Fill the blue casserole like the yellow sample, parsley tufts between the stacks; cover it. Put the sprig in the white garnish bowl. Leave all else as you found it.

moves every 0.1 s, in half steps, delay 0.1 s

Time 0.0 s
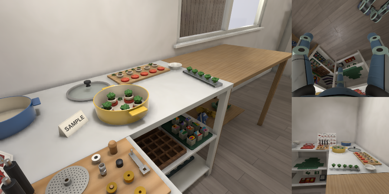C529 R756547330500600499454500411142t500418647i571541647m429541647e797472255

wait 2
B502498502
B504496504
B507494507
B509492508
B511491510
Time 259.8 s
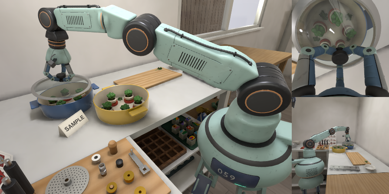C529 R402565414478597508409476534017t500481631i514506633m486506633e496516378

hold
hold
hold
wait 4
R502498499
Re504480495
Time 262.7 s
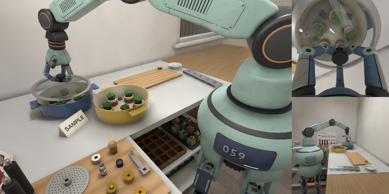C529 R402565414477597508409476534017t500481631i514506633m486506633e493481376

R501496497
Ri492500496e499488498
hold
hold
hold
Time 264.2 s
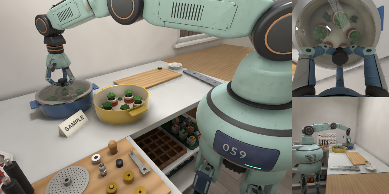C529 R402572415489599503407489535017t500481631i514507633m486506633e488496380

R499506498i495499497m506500497
Ri498500499m502500499
Rt500499500i501500500m499500500
Rt500496500i503502500m497501500
Rt500494501i504503500m495502500
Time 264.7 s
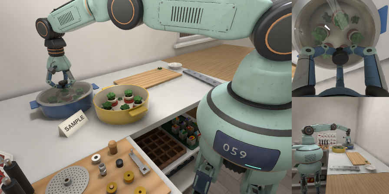C529 R402574415489599503407489535019t500480631i515507634m485506634e488498380

Rt500487503i517510500m483511500
Rt500490502i513509500m487510500
Ri510506500
Rt500496501i503502500
Rt500496501
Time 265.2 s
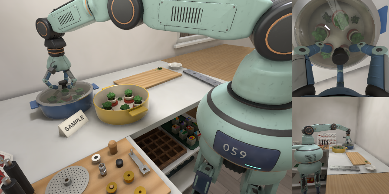C529 R402573415489599503407489535049t500469633i529516634m471516633e488498380

Rt500497502
Rt500497502
Rm501500500
R500502500
hold
R500498500
R500480500501500502500
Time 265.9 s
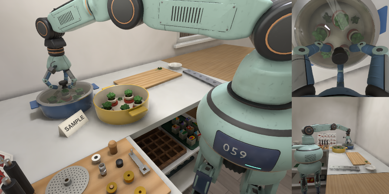C529 R402573415490599503407489535051t500466634i529516634m472517633e488497380

R502458503t500499501
R520442518t500502500
R542444538499498498500t500504499i499500500m500499500
R561462554501496497500t500507497i493496497m507496497
R573486566502496499500t500504498i497499499m503498499
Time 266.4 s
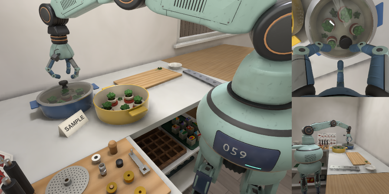C529 R409561421489599503406489534049t500468634i528516634m472516633e492486381

R575496569502496499500t500505497i492496496m508495496
R577498572502494496500t500499500i501501500m499500501
R579500571502494496500t500501500i494497497m505497498
R577500568502496499500t500498501i503502502m497502502
R579500571503494498500
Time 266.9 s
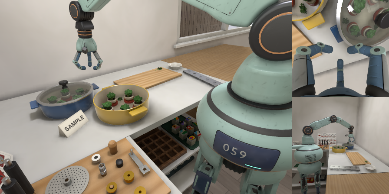C529 R430561440490599504405489529037t500471632i522513631m478512631e502471389

R576500571502494496500i504502502
R576500571502494496500
R575500569503494498500
R577500568503494498500
R578500570502494496500
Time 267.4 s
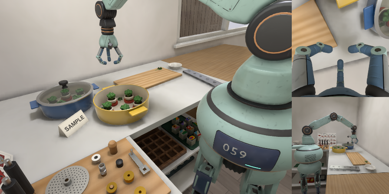C529 R451561460491599506403490523043t500470633i525515633m475514633e512465398

R579500571502494496500
R579502571502494496500
R579502571503494498500
R578500570502494499500
R578498570501494497500
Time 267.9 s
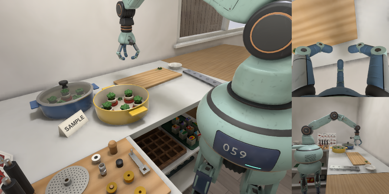C529 R473561480493599508402492517043t500470633i525515633m475514633e522465408

R575500569502494496500
R576502571503494498500
R577500568503496498500
R578500570503496498500
R578504570503494498500
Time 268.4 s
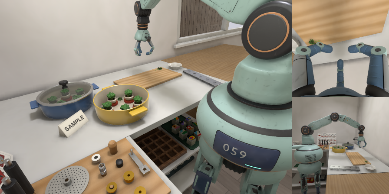C529 R494561499494599509401493511043t500470633i525515633m475514633e532469419

R577514568502494496500
R574522567502496496500
R569538563502496499500
R561556557502496499500
R546572545503496498500
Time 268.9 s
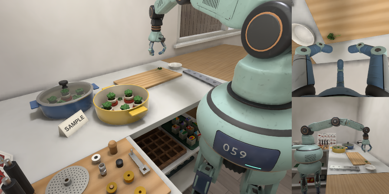C529 R515569519496599510400495506043t500470633i525515633m475514633e544489432

R533582531503496498500
R517568516
R506550506502498499500
R501530502
R498512501
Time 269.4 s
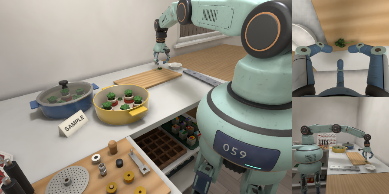C529 R520585523497599511400496503043t500470633i525515633m475514633e546502435

hold
hold
hold
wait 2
R502510496497500499500
R505524492
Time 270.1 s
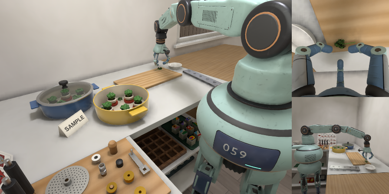C529 R520586523497599511400496503043t500470633i525515633m475514633e546504435

R503534493497500499500
R501536497497500499500
R499530498
R500520500t500502500i496497500m504497500
R500510500
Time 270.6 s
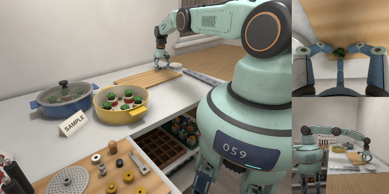C529 R521594522497600509400497503042t500470633i525514632m475514633e547511436

Rt500504500i496498500m505497500
R500506500t500505500i496498501m505498500
Ri496498501m505498500
Rt500503500m505498500
Rt500503500i497498501m504497500
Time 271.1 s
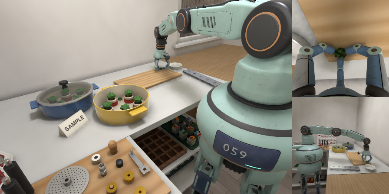C529 R521595522497600509400497503029t500476632i519511632m482511633e546512436

Rt500499500i496498500m500500499
Rt500500499i499500500m502499499
Rt500502499i497499499m505497497
Rt500503499i497498498m507497496
hold
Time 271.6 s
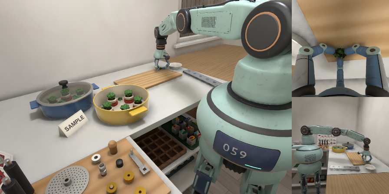C529 R520595522497600509400497503027t500477632i517510632m481510633e546512436

hold
R503486501500502500500i496500499
R509468504502504499500
R535456516504510500500
R563456527508518502500
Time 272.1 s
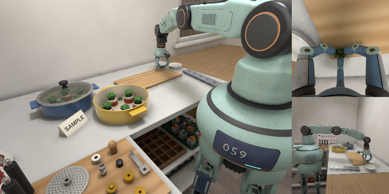C529 R522590523498599510400497506025t500478632i517509631m483510633e547508436

R582470534511522503500m505496497
R588484537510522501500
R585496535508520502500
R575502531507516500500
R557504524504512500500m505497497
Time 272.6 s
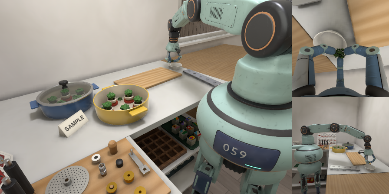C529 R544585533498598519403494524025t500478632i517509631m483509633e557500438

R533504515503506501500m504498498
R514504508t500500499i498501499m502500499
R504504502502502499500
hold
Ri499500499m503499498
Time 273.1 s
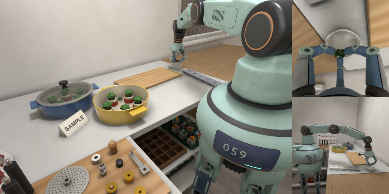C529 R551586536499598521405493529024t500478631i517509631m483509632e562504439

Rt500501501i498499500m504499499
hold
Rt500502500m502499500
Rt500504501i498499502m502499502
Rt500505501i497498502m503498502
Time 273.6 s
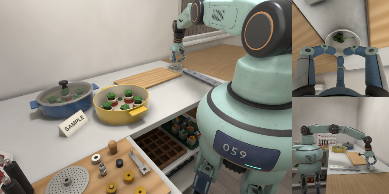C529 R551586536499598521405493529019t500479632i515508631m487508631e562503439

Ri497498501m503498501
Rt500505500i495497500m504497500
Rt500505500i495497500m505497500
Rt500505500i495497500
Rt500505500i495497500m505497500
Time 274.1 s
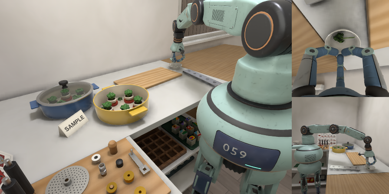C529 R551586536499598521405493529006t500487633i509505633m492504633e562503439

Rt500499500i502501500m497502500
R499488494i503502499m495503499
R496474486498504501500m495503499
R484472458497510502500
R474484427495516503500i501501500
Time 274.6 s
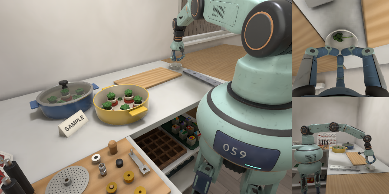C529 R549582531499598520406493532009t500487633i510506632m489506632e560493437

R468490409493522504500
R468494405493528504500
R467498403491530505500
R469500404489530505500
R468502402489532505500
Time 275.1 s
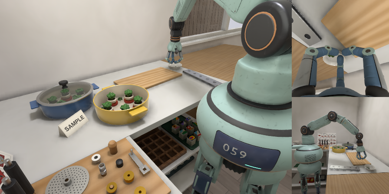C529 R541580505499599514418492556010t500487633i511506633m489506633e554468426

R468502405489532505500
R467502403488532503500
R468504405489532502500
R466508406489532502500
R467512408489528502500
